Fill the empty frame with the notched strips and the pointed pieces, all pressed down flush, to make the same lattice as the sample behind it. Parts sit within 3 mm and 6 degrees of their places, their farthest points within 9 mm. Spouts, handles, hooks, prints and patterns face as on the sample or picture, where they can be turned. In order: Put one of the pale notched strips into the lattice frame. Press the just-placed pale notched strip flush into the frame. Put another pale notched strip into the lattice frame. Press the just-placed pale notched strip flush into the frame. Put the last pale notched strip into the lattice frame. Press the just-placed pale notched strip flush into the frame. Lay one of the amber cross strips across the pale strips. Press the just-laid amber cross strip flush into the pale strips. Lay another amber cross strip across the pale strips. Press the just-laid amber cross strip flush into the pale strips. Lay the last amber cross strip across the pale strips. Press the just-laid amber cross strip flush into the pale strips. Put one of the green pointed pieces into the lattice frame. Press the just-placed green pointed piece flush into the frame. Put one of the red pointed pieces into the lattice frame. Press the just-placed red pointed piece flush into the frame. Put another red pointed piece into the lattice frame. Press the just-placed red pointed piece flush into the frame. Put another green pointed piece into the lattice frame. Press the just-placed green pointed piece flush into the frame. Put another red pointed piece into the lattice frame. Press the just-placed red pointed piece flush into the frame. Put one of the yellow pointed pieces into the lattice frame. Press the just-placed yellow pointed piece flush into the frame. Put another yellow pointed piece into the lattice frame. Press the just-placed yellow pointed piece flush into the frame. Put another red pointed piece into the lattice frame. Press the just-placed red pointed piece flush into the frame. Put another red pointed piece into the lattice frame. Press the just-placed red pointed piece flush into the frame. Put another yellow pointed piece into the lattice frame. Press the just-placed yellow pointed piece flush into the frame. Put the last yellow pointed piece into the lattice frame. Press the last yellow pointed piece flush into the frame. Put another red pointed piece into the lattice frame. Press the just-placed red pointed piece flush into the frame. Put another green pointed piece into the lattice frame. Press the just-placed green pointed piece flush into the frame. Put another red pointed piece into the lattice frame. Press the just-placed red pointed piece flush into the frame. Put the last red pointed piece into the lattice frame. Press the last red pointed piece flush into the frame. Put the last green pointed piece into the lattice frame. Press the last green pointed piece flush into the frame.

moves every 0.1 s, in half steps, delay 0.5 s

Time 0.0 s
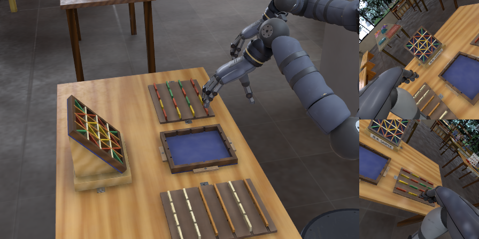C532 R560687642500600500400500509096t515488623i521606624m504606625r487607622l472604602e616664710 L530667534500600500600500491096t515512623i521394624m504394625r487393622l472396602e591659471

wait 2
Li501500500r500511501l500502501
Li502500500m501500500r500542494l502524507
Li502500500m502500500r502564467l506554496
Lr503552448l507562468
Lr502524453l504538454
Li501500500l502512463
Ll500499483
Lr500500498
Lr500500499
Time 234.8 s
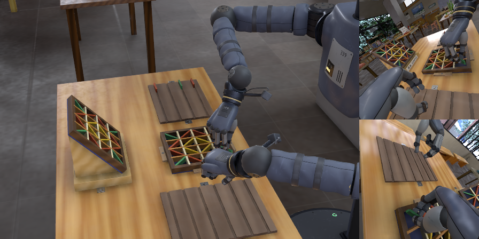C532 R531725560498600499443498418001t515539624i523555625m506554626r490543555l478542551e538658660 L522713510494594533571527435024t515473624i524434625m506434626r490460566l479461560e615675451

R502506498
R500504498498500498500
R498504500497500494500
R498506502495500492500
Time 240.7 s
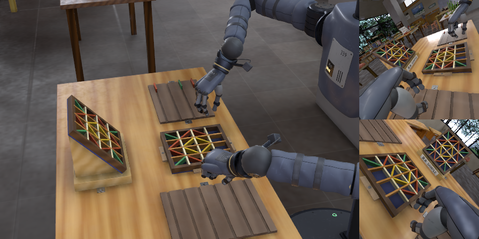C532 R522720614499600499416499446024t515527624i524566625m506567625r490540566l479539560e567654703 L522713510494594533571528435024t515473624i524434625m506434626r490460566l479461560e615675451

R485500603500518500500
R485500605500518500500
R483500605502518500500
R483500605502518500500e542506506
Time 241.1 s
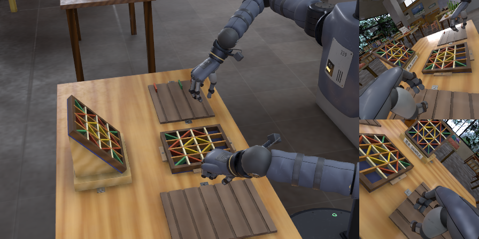C532 R518720640500600499408500460024t515527624i524566625m506567625r490540566l479539560e589655715 L522713511494594533571528435024t515473624i524434625m506434626r490460566l479461560e615675451

R483504599500518500500e536508503
R486508589500516500500e524506502
R491518557500510500500
R496526526500506500500
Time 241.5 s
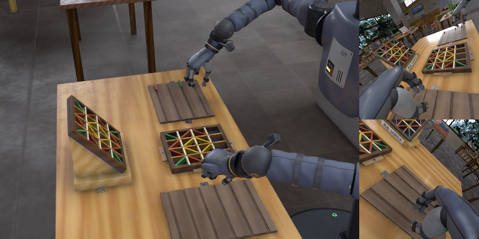C532 R514720664500600500404500473024t515527624i524566625m506567625r490540566l479539560e601655719 L522713511494594533571528435024t515473624i524434625m506434626r490460566l479461560e615675451

R499520506
hold
hold
hold
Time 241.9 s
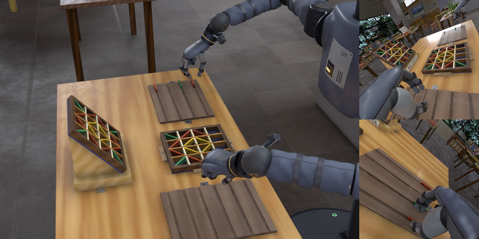C532 R511721683500600500401500484024t515527624i524566625m506567625r490540566l479539560e607656720 L522713511494594533571528435024t515473624i524434625m506434626r490460566l479461560e615675451

R496514500502500500500t500504500i500497500m500496500
R492530499502498500500t500505500i500496500m500495500
R494532497i500496500
R498524498t500504500i500496500m500495500
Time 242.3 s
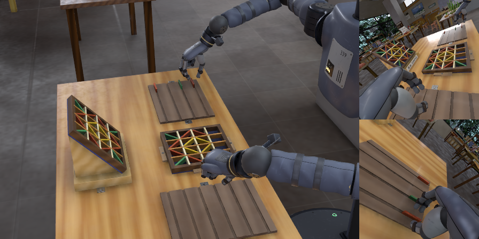C532 R511725686500600499401500487024t515527624i524566625m506567625r490540566l479539560e607656720 L522713510494594533571527435024t515473624i524434625m506434626r490460566l479461560e615675451

Rt500503500i500496500m500495500
R502502502t500503500i500496500m500495500
Rt500504500i500495500m500495500
Ri500495500m500495500
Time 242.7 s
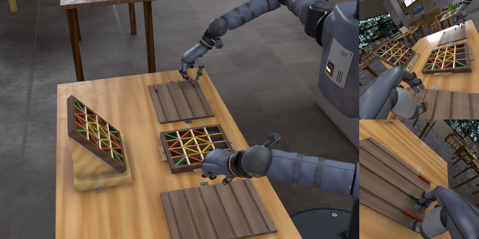C532 R510729686500600500401500486017t515531624i524563625m506563625r490540566l479539560e604656719 L522713510494594533571527435024t515473624i524434625m506434626r490460566l479461560e615675451

Rt499504500i500495500m500495500
Rt499505500i499495500m500499500
Rt500503499i499499500m500498499
Rt501510496i499497498m499495497r500500498l500500498
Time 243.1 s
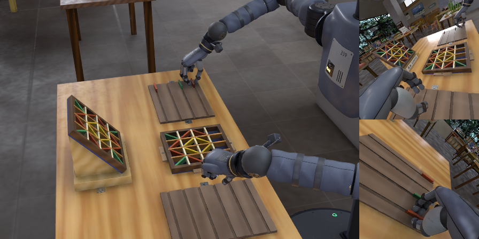C532 R510731686500600500401500486010t515534624i524559625m506558625r490540566l479539560e603656719 L522713510494594533571528435024t515473624i524434625m506434626r490460566l479461560e615675451

R500500500t501515494i498494497m499492496r500500497l501500497
R500484500t502517494i498493497m499491496
R500466496500502500500m499491495r500500497l501501497
R504452472500508500500i499492497r500500497
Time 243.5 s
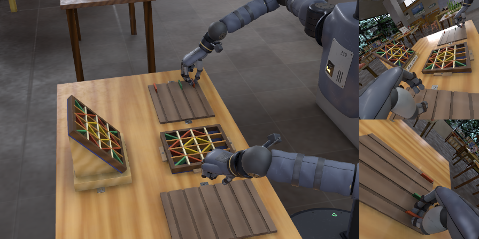C532 R510731686500600500401500486004t515535625i524554626m507555626r490540566l479539560e603656719 L522713510494594533571528435024t515473624i524434625m506434626r490460566l479461560e615675451

R509450443500514500500t501515495l500500498
R513468417500516502500m500492496r500500497l500500498
R515488399500518502500
R517498393502520500500r500501497l500501498
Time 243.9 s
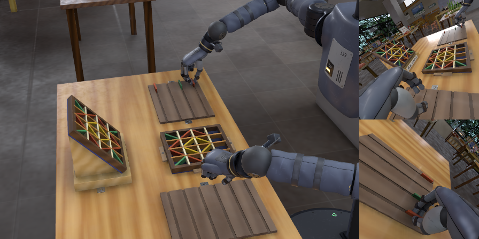C532 R510728686500600500401500486001t515538624i523554625m506554625r490540563l479539557e605656719 L522713511494594533571527435024t515473624i524434625m506434626r490460566l479461560e615675451

R515500393500520500500
R515500393500520500500e407492466 Le500500500
R517500393500520500500r499501498l500501498e396488453
R517498393500520500500e389492440
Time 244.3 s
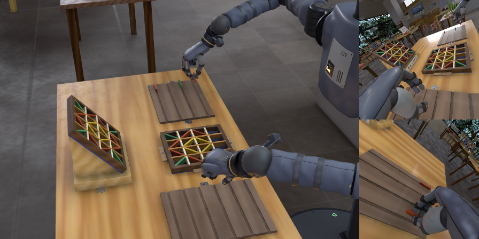C532 R512720674499600500400499495001t516538624i524554625m506553625r490540560l479540555e603656719 L522713511494594533571527435024t515473624i524434625m506434626r490460566l479461560e615675451

R517500393500520500500e388500428
R517500393500520500500r500502499e389500410
R517500393500520500500e394502399
R517500393500520502500e405506387
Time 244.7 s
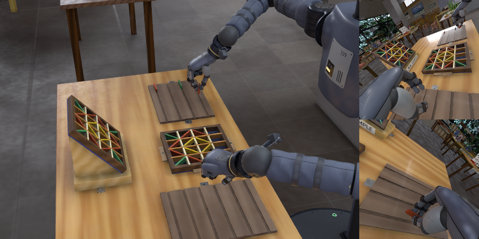C532 R516720648499600501401499512001t516538624i524554625m506554625r490541558l479541553e579654711 L522713511494594533571527435024t515473624i524434625m506434626r490460566l479461560e615675451

R517500393500520502500e418512382
R517500393500520500500e431512374
R517500393500520500500e445512373
R517500393500518500500e456488364
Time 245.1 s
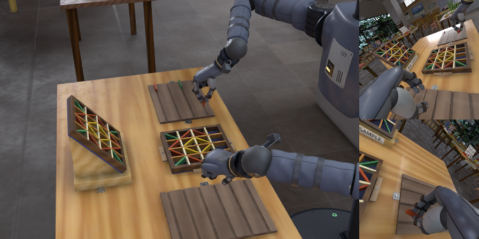C532 R519720627499600501403498525001t516538624i524554625m506554625r490542556l478542551e560654698 L522713511494594533571527435024t515473624i524434625m506434626r490460566l479461560e615675451

R519502393500518500500e470464361
R517502397500518500500e483456366
R514506409500518502500e496482383
R509522443e500512430
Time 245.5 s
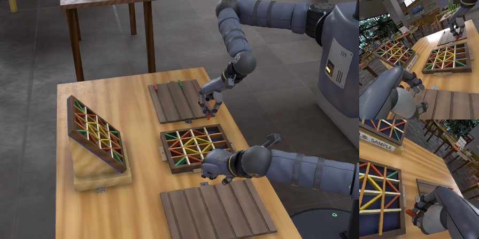C532 R523720603498600502408497540001t516538624i524554625m506554625r490543556l478542551e542656671 L522713510494594533571527435024t515473624i524434625m506434626r490460566l479461560e615675451

R504530476498504500500e501520470 Le500504500
R500520496
hold
hold
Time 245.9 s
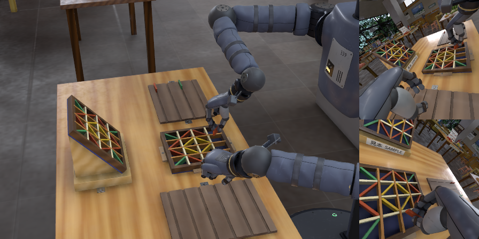C532 R526720580498600503415497553001t516538624i524554625m506554625r490543556l478542551e535651641 L522713510494594533571527435024t515473624i524434625m506434626r490460566l479461560e615674451

hold
R502502502494496503500
R504504504487492507500
R504508504
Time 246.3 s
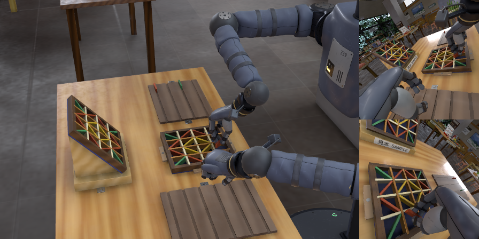C532 R528725572497600502418497557001t516538624i524554625m506554625r490543556l478542551e535653631 L522714511494594533571527435024t515473624i524434625m506434626r490460566l479461560e615675451

R502510500496498502500
R500508500
R502504502
R500504500504500498500
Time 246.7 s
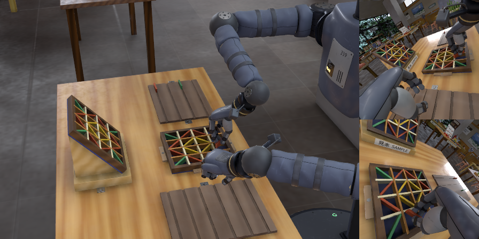C532 R528725572496600500417497556001t516538624i524554625m506554625r490543556l478542551e535653632 L522713510494594533571528435024t515473624i524434625m506434626r490460566l479461560e615675451

R500504500506500495500
R498506498508500495500
R498506496508500495500
R500504498
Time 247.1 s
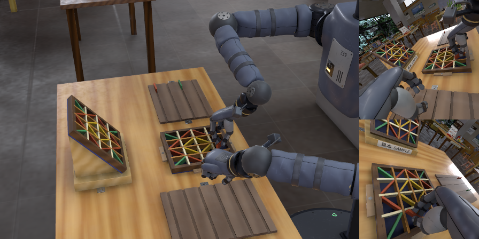C532 R528727572494600496416497554001t516538624i524554625m506554625r490543556l478542551e535654634 L522713510494594533571528435024t515473624i524434625m506434626r490460566l479461560e615675451

hold
hold
R500500500t500507497i499496498m500496498
R500498500t499500500i500499500m500499500
